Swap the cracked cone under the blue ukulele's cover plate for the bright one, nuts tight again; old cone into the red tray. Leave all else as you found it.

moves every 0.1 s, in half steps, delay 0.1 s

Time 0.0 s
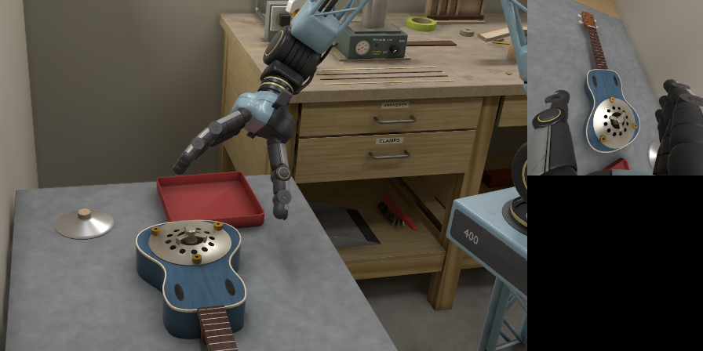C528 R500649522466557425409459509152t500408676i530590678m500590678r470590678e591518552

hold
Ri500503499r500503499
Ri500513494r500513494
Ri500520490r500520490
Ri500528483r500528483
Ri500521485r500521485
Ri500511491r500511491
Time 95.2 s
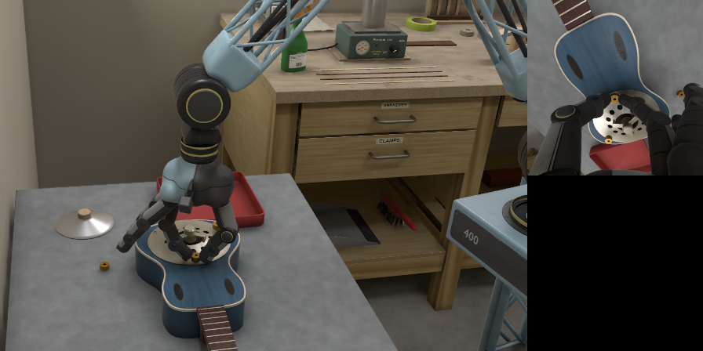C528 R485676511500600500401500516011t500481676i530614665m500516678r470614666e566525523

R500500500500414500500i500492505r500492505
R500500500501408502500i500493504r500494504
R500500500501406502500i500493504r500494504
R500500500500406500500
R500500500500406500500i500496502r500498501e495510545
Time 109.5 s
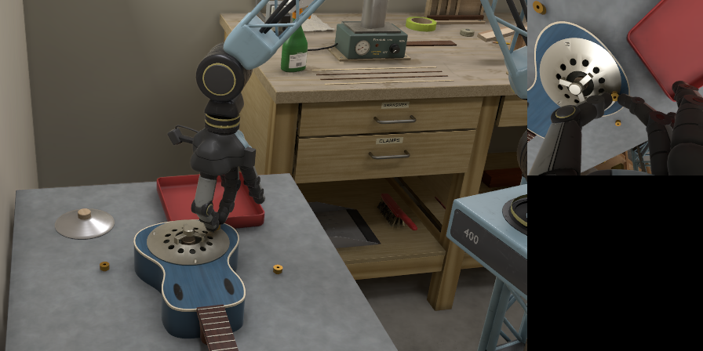C528 R493676538500600500540500592008t500483674i530602673m500514677r470608670e571522524

R500502500500406500500
R499502498500406500500
R499504498500406500500r500501499
R499504498500406500500e504504540
R501502498500406500500
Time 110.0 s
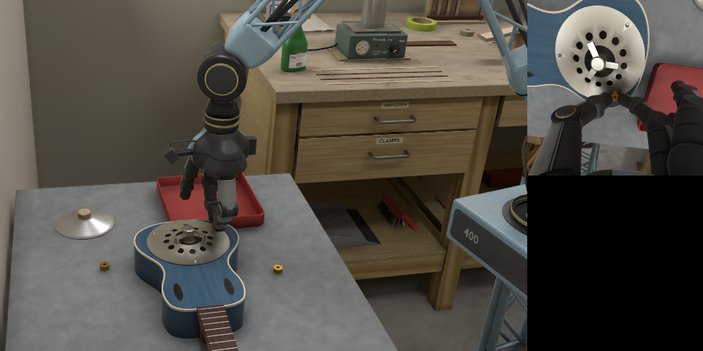C528 R493676539500600500457500590007t500483674i530601674m500514677r470609669e572522532

R501504498500408500500m500495498
R501504496500416500500t500501500
R501504498500432500500
R501502498500460500500
hold
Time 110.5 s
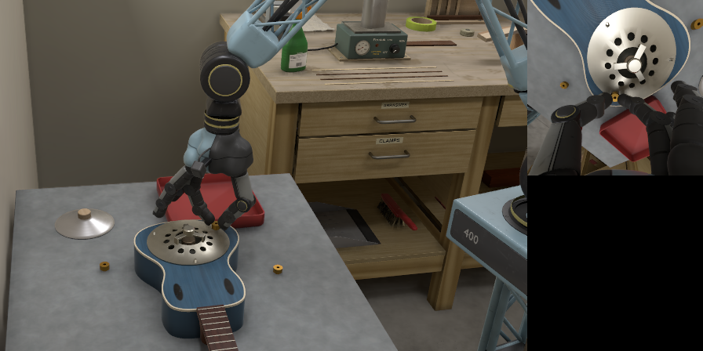C528 R493676539500600501407499536007t500483675i530601674m500514677r470606671e574523540

R501504498498498499500
hold
hold
R501502498m500497499r500504498
R501500498t500501500m500499500r500501499
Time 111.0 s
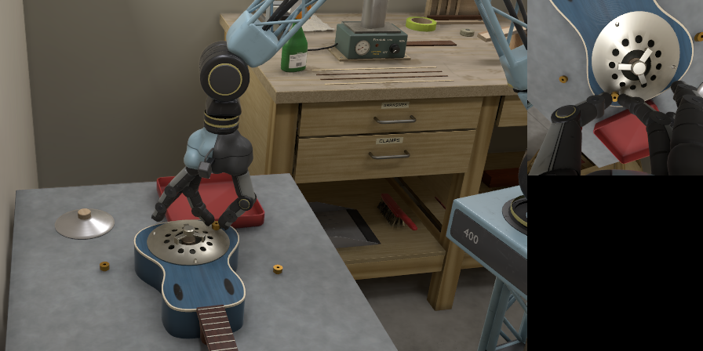C528 R493676539500600500404500529007t500483675i530601674m500514677r470606672e574524542

Rt500499500m500501500r500499500
R501500498500506500500r500498502
R501500498500524500500t500498500m500501500r500496503
R500500500500546500500m500501500
R500500500500570500500t500497500m500502500r500499501e496498478
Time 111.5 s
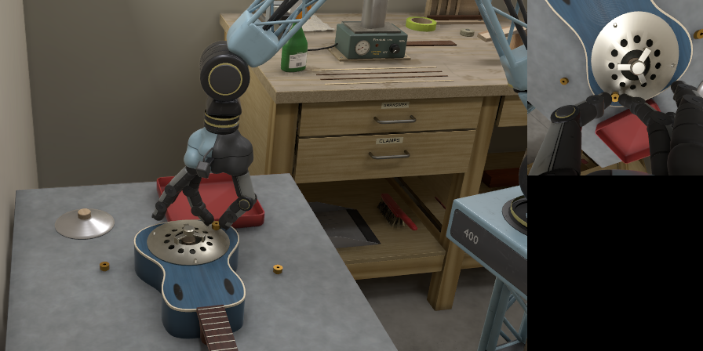C528 R493676538500600500407500536010t500482675i530601674m500516677r470606672e574523541

R500500500499588498500t500498500m500502500r500502499
R501500502499596498500
R500500500500596500500
R500500500500594500500t500499500i500509495m500501500r500508494
R502500499500594500500t500498501i500516490m500502501r500508495
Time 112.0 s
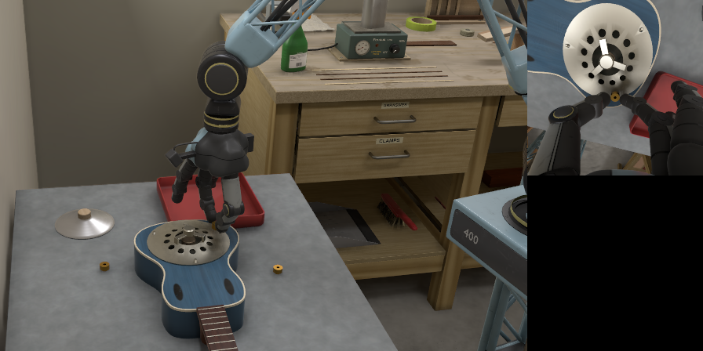C528 R493676538500600500456500590015t500480675i530601674m500518677r470605672e573522533

R500498500500596500500t500498501i500516489r500513490e496498470
R500498500500596500500t500498501i500514490m500502501r500510493
R500498500500596500500i500510492r500509493
R500500500499594498500r500509493
R499500498499594498500t500499500i500503497m500501500
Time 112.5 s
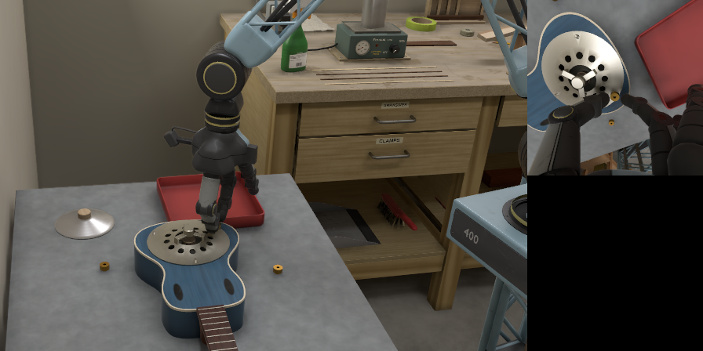C528 R493675539500600500540500592019t500478676i530621660m500520678r470618663e572522524

R500500500500596500500r500504496e496502470
R500502500500596500500i500501499r500503497
R502502499500592500500r500504497
R500504500499574498500
R500502500499552498500t500502500m500498500r500503497
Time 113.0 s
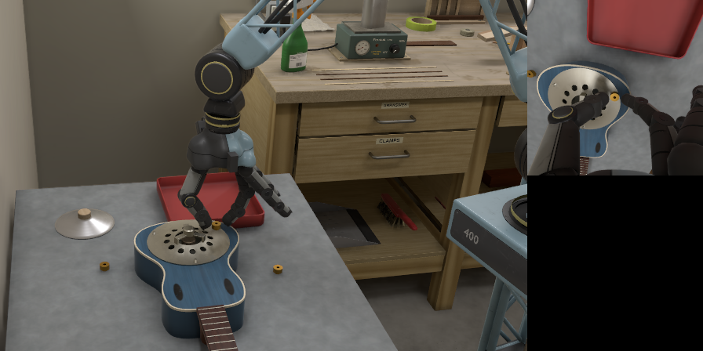C528 R493675538500600500596500530020t500477676i530624657m500521678r470622659e570522516

R501502502500526500500t500505500m500495500r500501499
R500500500m500495500
Rt500505500m500495500
Rt500502499i500499501m500497498r500498501
Rt500503498i500493506m500493497r500493506
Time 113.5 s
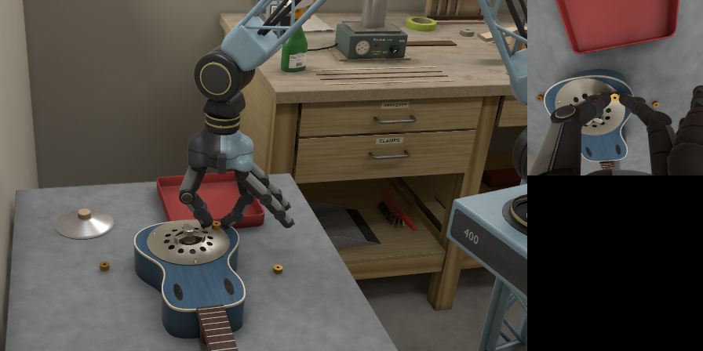C528 R493676538500600500600500506012t500481676i530624657m500517679r470625657e569523513

Rr500493506
Rt500505499i500492506m500493498r500492506
R500500500500496500500t500504499i500492506r500492506
R500500500500478500500i500492506r500492506
R500502500502456499500i500492505r500492505
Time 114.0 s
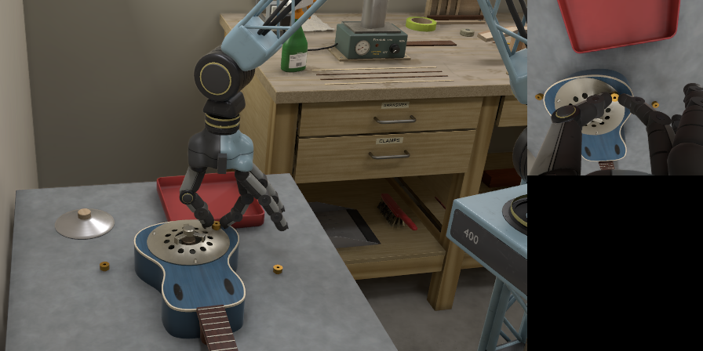C528 R493676538500600500600500509009t500482675i530614665m500515678r470614665e570523513

R500502500502432499500i500492505r500492505
R500502500500414500500i500492505r500492505e504498538
R500502500500406500500i500492504r500493504
R500502500500406500500
R499502498500406500500
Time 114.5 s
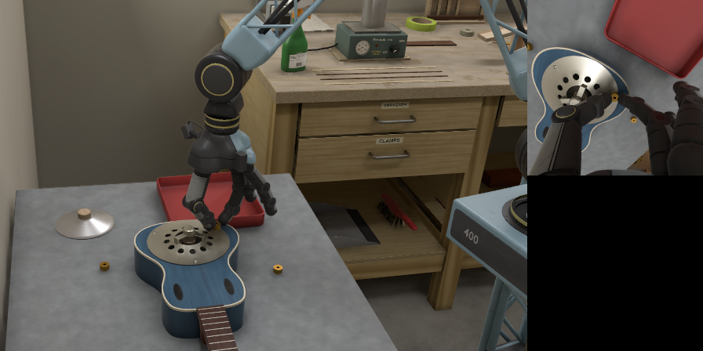C528 R493676538500600500572500570009t500483675i530601673m500515678r470602673e570522520

R500502500500406500500
R500502500500406500500
R500502500500406500500e505500542
R500502500498406501500
R500502500498406501500
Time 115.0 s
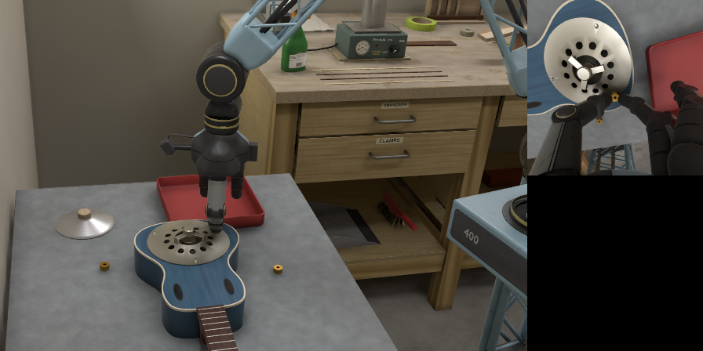C528 R493676539500600501495499600009t500483675i530600673m500515678r470601673e572522528

R499502498500404500500
R499502498500404500500
R499502498500406500500
R499502498500408500500
R501502498500418500500e506506538
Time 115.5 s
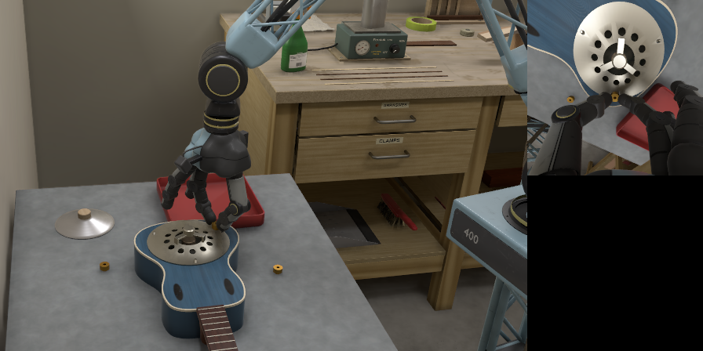C528 R493676539500600501422500562009t500483675i530600673m500515678r470601673e573523537

R501502498498432501500
R502502499498460501500
R501502498500484500500
hold
hold
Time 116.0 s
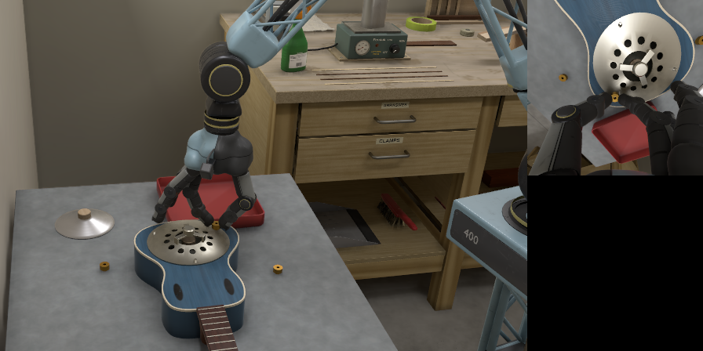C528 R493676538500600500403500525009t500483675i530600673m500515678r470601673e574524543

R500500500t500502499m500495498
Rt500501500m500498500
R501500498t500499500m500501500
R501500498500506500500
R502500499500524500500t500499500m500501500
R500500500500548500500t500498500m500501500
R500498500500572500500t500496500m500503500
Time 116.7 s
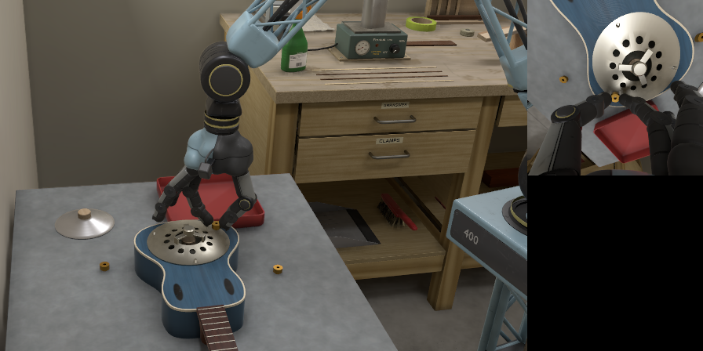C528 R493676538500600500405500532011t500482675i530600673m500517678r470601673e574524542

R500500500498588501500m500503500
R500500500498596501500t500498500
R500500500499596498500t500499500i500511494m500502500r500511494
R500500500499596498500t500499500i500515491r500516490e494498470
R500500500500596500500i500515490r500516489
